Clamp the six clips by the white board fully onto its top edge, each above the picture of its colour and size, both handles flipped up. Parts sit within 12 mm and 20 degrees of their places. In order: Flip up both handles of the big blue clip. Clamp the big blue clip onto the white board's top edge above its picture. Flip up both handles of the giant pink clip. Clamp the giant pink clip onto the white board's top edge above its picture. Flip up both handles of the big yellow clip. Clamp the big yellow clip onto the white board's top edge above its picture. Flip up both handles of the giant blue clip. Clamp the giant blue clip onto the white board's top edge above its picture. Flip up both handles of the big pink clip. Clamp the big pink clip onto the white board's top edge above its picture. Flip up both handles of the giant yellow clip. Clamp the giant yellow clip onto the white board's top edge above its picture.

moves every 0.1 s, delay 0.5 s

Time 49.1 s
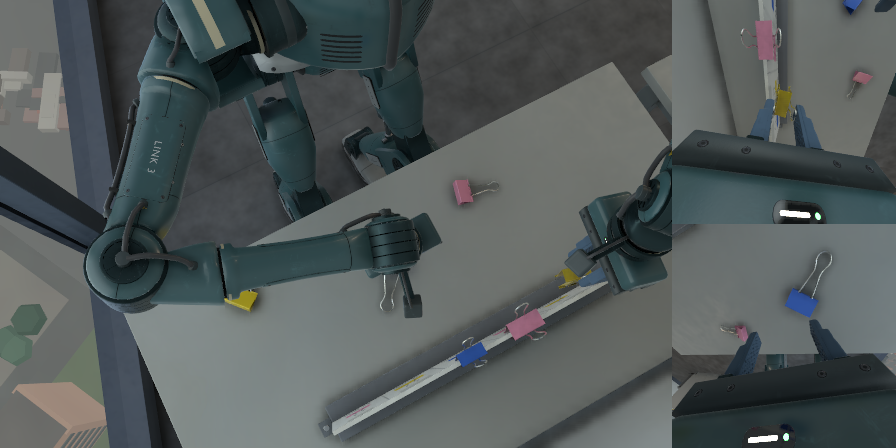C576 R529729294518597517409523465069e445661275 L586699280496599489470509595028e612634359

hold
L500500500
hold
R500505500 L500501500
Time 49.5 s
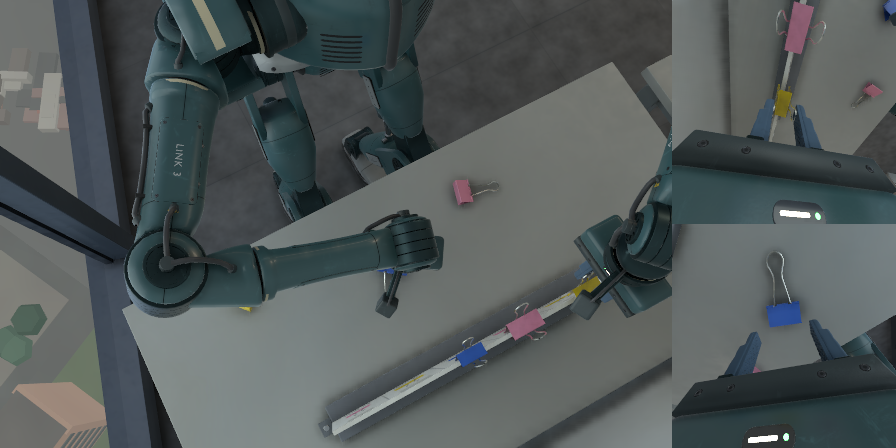C576 R527738293503599511401501513069e454661274 L589702277504600492454509588028e605634352

R500516500 L500503498
R500523500 L500506498
R500525500 L500510499
R500520501 L500514500
R500514500 L500516499e499504496
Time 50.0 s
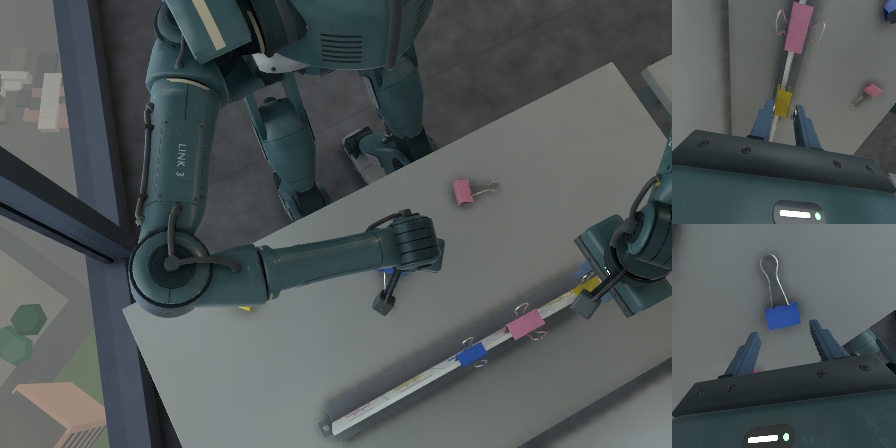C576 R527739293502599510401500517069e456662274 L589702277504600492454509588028e606634353

R500507500 L501516499
L501514499
L501511499
hold
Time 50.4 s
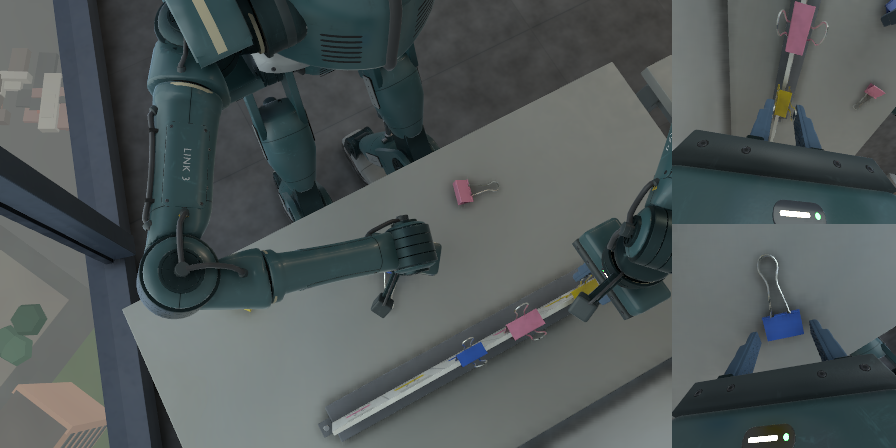C576 R527747293502599510401500517069e457666274 L589704276504600492454509588028e606635352

R500501500501500501460 L500505500501500500527
R500501500501500501460
R500501500501500500460
R498501501500500500460
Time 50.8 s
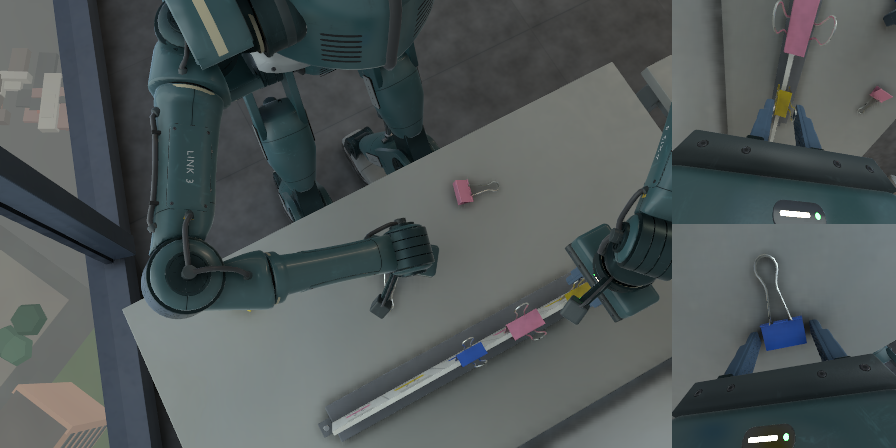C576 R527750293502599510401500517069e457668274 L590710276504600492454509588028e606638351

R498501501500500501460
R499501500500500501490
R500498500500496499490 L500496500
R500492500501490496490e494494500 L499489500e500498501
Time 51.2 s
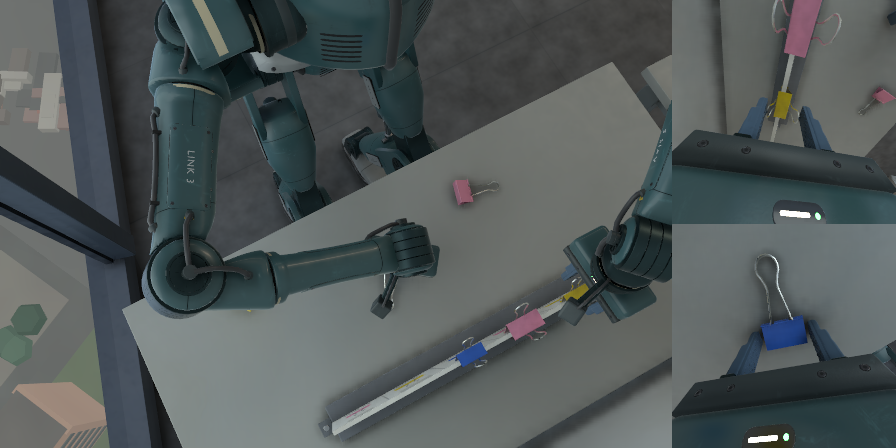C576 R528750293502599510401500517060e458668273 L590712276504600492454509588050e606638350

R503481501501480491500 L497482505499500502500e503491508
R506472503501468485500 L493478512498500506500
R509466506500459481500 L487474525495500513500
R510466507499457479500 L479468539492501520500
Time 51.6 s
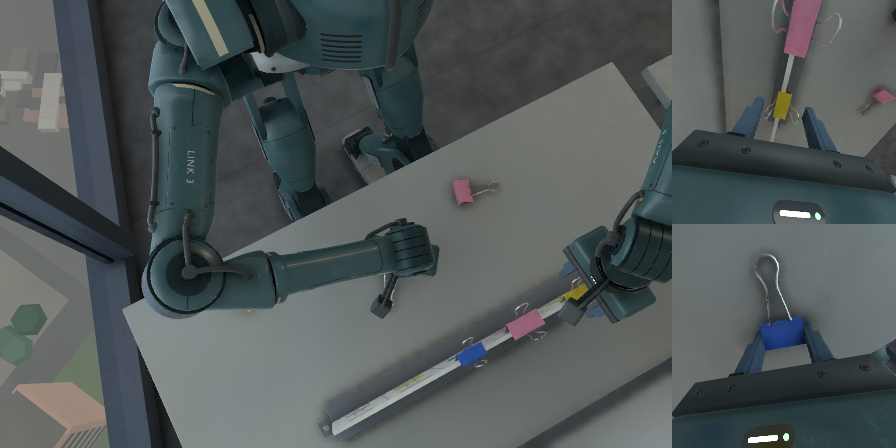C576 R527750293502599510401500517050e458668274 L590712276504600492454509588055e606638350

R512465507496457478500 L474464550490501525492
R513466508494458477500 L471465555490501527500e540507568
R514467509492458477500 L467471556490501528488e534515567
R514468509490460476500 L463476555490502528500e528523564
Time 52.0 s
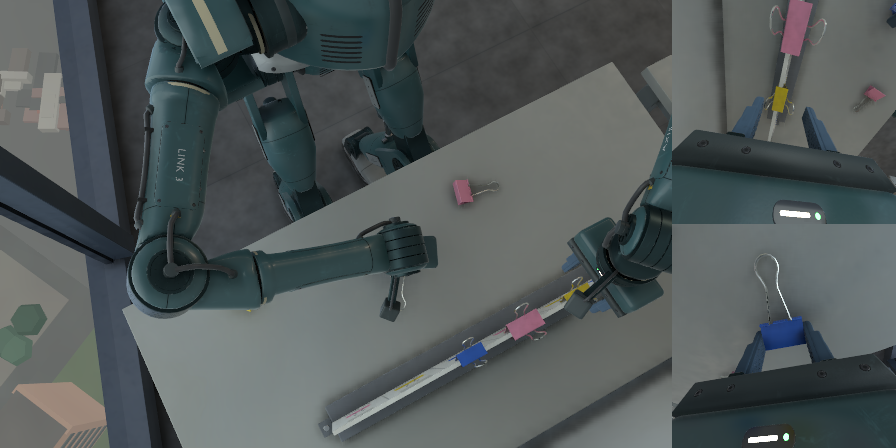C576 R528744293511599513401512489050e452665274 L588705278501600491454508588055e607635354

R515467510487460475500 L464485544491502525497
R516468511486462474500e493501502 L470498524494501518500
R518470511484463474500 L480505508497501511500
R520472512482465473500 L491504502
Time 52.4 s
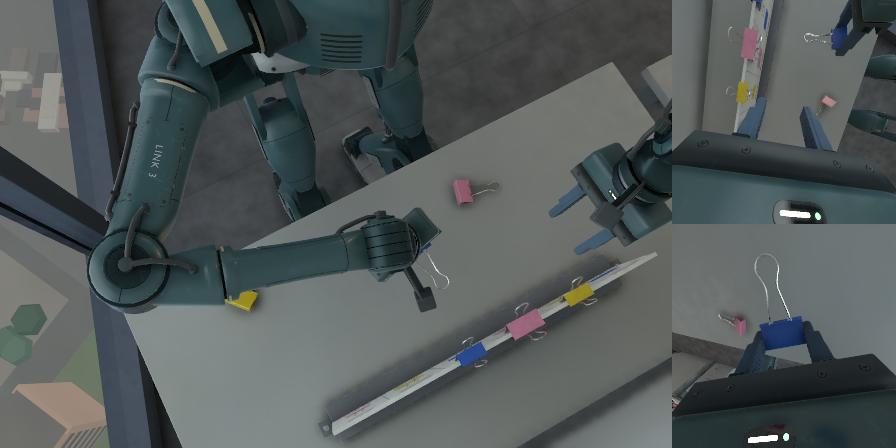C576 R533729296530593521434536434050e443665275 L578691297469593478453505588047e623634378

R519478512483470475500 L498501501499500502500
R516488509487478481500
R510497505492487489500
R504500502496494495500
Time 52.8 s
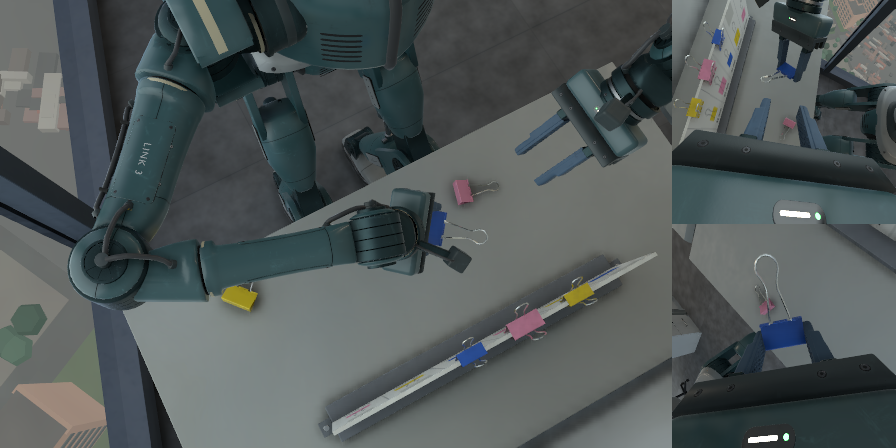C576 R539715301547584527495534406050e439665276 L565685314441574468453501588037e632643398

R501500501
hold
hold
L490507495
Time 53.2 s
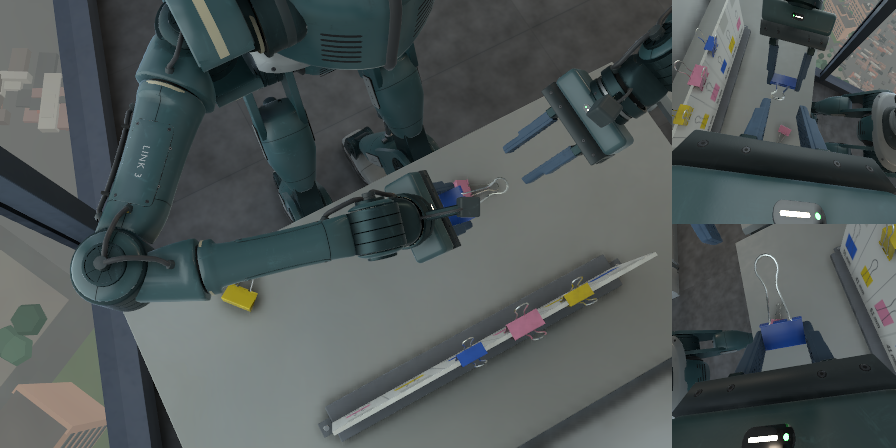C576 R547706305561572532542505409050e439669276 L562686315437571467453500588037e633645398

L482513490
L482513491
L489508495
L495504498
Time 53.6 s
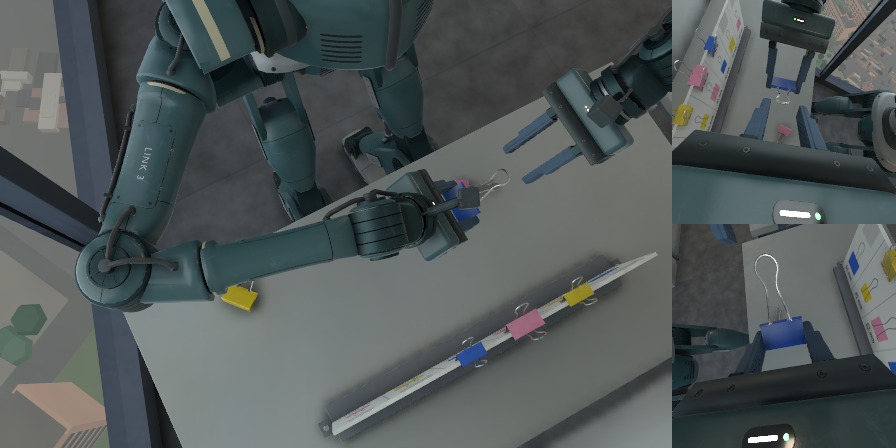C576 R548706306563571533547500412050e440670276 L562686315437571467453500588037e633645398

hold
hold
L500499500500500500484
hold
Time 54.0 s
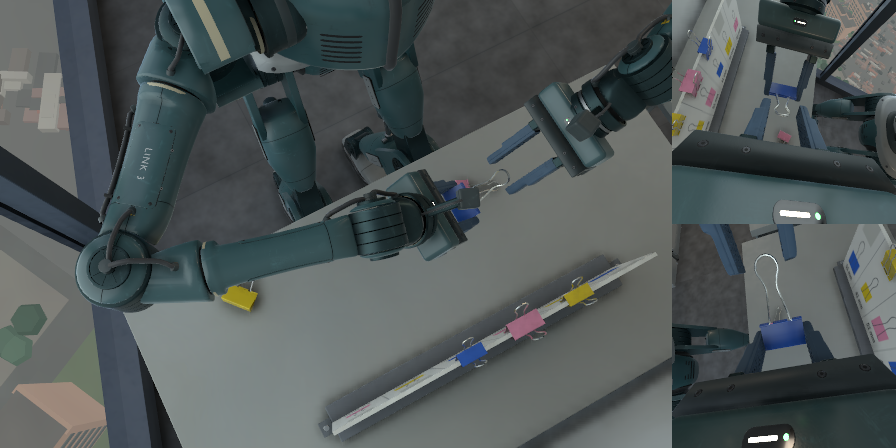C576 R548706306562571533547500412050e440670276 L557690312437571467453500588037e632644392

hold
hold
L499500501500500500497
L496497499
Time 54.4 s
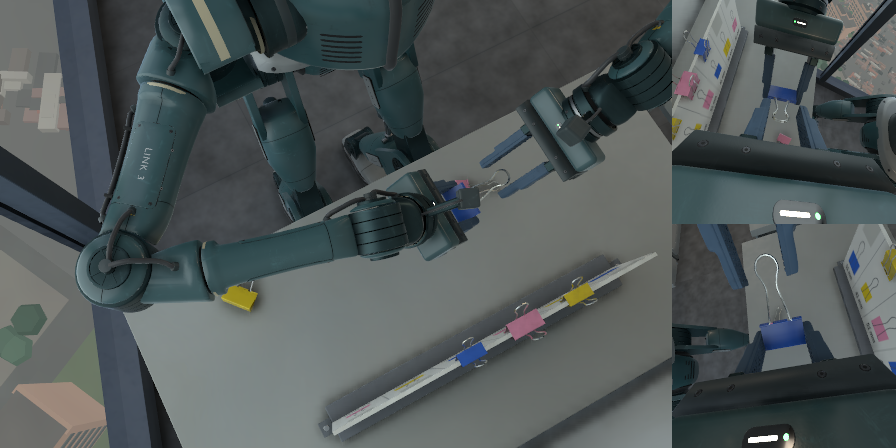C576 R548706306562571533547500412050e440670276 L555691311437571467453500588037e631644391

L491493496501500500496
L482491491501501500509
L475491488500501500500e488484477
L473497487
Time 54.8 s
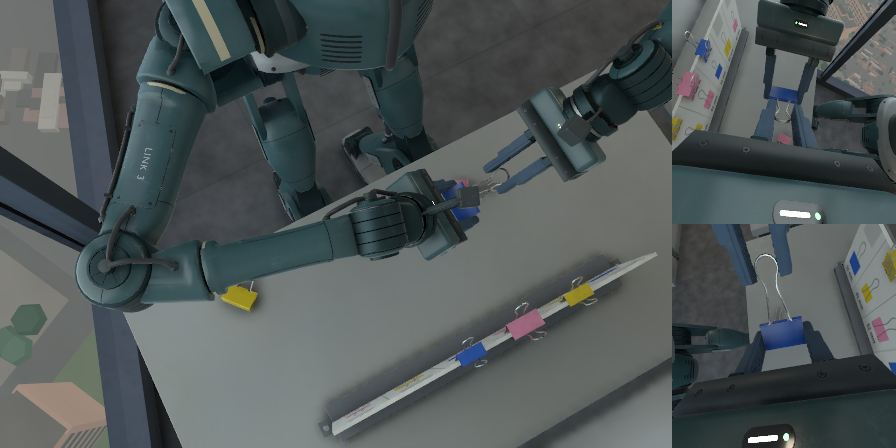C576 R548706306562571533547499412050e440670276 L556691311438571467453500588022e631644391

R501499499501501500500 L475502489
L484503493
R501499499
hold
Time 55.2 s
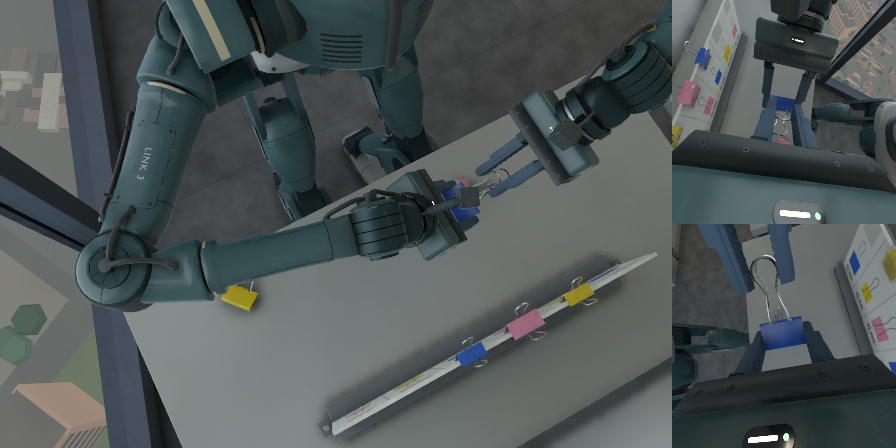C576 R548706306562571533547499412050e440670276 L551688308438571467453500589023e630642387

hold
L499501501500500500524
hold
L499500501
